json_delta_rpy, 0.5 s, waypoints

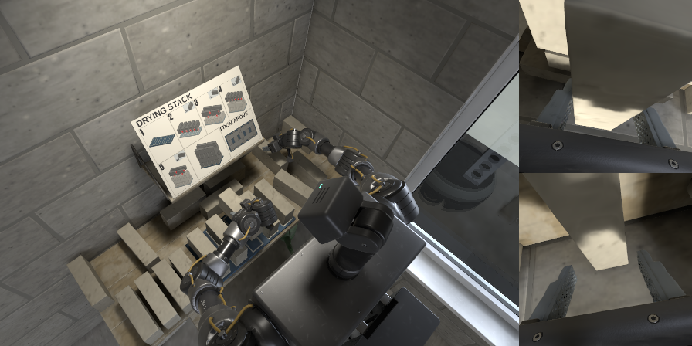R 691 -473 823, 63 -1 -78, 2 100 0, 70. L 486 -102 905, 62 0 -78, -1 100 -1, 60. Base. Camera 29 297 2068, 38 -41 -83, -67 -74 5

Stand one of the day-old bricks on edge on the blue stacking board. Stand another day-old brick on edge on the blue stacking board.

{"right": {"position": {"x": -1.1, "y": 1.1, "z": 1.6}, "rotation": {"roll": -0.1, "pitch": -0.1, "yaw": 0.0}}, "left": {"position": {"x": -6.5, "y": -8.3, "z": -86.1}, "rotation": {"roll": 0.0, "pitch": -0.1, "yaw": -0.2}, "grip": 0.45}}
